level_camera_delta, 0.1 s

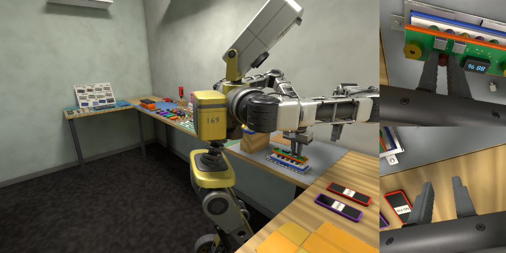R 641 347 770, 0 100 0, 83 0 57, 27. L 488 427 788, 15 98 10, -58 0 82, 14. Base. Camera 498, -1 33 94, 100 4 0

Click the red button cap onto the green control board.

R500501500 L500501500500500500515 B500500500
